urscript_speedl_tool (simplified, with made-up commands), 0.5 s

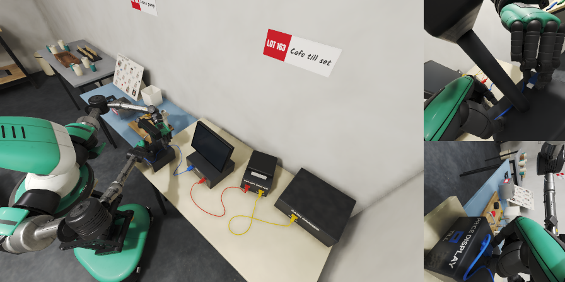R -338 848 682, 40 79 46, -74 -2 67, 8, tips 16 30 125, 16 62 127, 6 44 72, -10 40 64, -21 40 58. L -264 857 738, 15 93 -32, -49 36 79, 14, tips 15 -27 124, 15 -68 126, 6 -44 74, -10 -40 66, -22 -39 59. Base. Camera 963, 2 74 68, 100 -2 0

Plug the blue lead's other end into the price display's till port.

right: speedl(in_tool([0.008, 0.000, 0.011, 0.00, 0.00, 0.00]), a=5)
right: rq_move(255)
right: set_thumb([0.000, 0.000, 0.000])
right: set_index([0.000, 0.000, 0.000])
right: set_middle([0.000, 0.000, 0.000])
right: set_ring([0.000, 0.000, 0.000])
right: set_little([0.000, 0.000, 0.000])
left: speedl(in_tool([0.000, 0.000, 0.000, 0.00, 0.00, 0.00]), a=5)
left: rq_move(160)
left: set_thumb([0.000, 0.000, 0.000])
left: set_index([0.000, 0.000, 0.000])
left: set_middle([0.000, 0.000, 0.000])
left: set_ring([0.000, 0.000, 0.000])
left: set_little([0.000, 0.000, 0.000])
set_base([0.000, 0.000, 0.000])
